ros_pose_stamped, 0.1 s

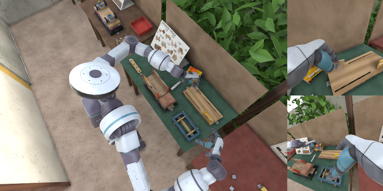R 447 -506 330, 0 76 -65, 100 0 0, 79, tips 21 -10 153, 22 125 154, 8 54 93. L 716 -121 146, 5 -41 -91, -99 13 -11, 0, tips 21 -48 153, 31 -66 155, 5 -68 154. Base. Camera 54 -559 1574, 16 39 -91, 84 -54 -9
right_pose: {position: {x: 0.4475, y: -0.5056, z: 0.3295}, orientation: {x: -0.641, y: -0.642, z: -0.297, w: 0.298}}
right_gripper: {position: 0.0794}
right_thumb: {thumb_x: 0.0211, thumb_y: -0.0100, thumb_z: 0.1528}
right_index: {index_x: 0.0217, index_y: 0.1253, index_z: 0.1542}
right_middle: {middle_x: 0.0085, middle_y: 0.0542, middle_z: 0.0928}
left_pose: {position: {x: 0.7159, y: -0.1207, z: 0.1461}, orientation: {x: 0.637, y: -0.741, z: 0.177, w: 0.117}}
left_gripper: {position: 0.0000}
left_thumb: {thumb_x: 0.0215, thumb_y: -0.0482, thumb_z: 0.1531}
left_index: {index_x: 0.0307, index_y: -0.0662, index_z: 0.1550}
left_middle: {middle_x: 0.0054, middle_y: -0.0678, middle_z: 0.1543}
base: {forward: 0.0000, left: 0.0000, turn_left: 0.000}

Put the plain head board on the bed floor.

right_pose: {position: {x: 0.4475, y: -0.5053, z: 0.3301}, orientation: {x: -0.641, y: -0.643, z: -0.297, w: 0.297}}
right_gripper: {position: 0.0797}
right_index: {index_x: 0.0216, index_y: 0.1256, index_z: 0.1541}
left_pose: {position: {x: 0.6746, y: -0.1025, z: 0.1761}, orientation: {x: 0.556, y: -0.804, z: 0.159, w: 0.140}}
left_thumb: {thumb_x: 0.0235, thumb_y: -0.0642, thumb_z: 0.1478}
left_index: {index_x: 0.0297, index_y: -0.0549, index_z: 0.1507}
left_middle: {middle_x: 0.0058, middle_y: -0.0627, middle_z: 0.1521}
base: {forward: 0.0000, left: -0.0001, turn_left: 0.000}
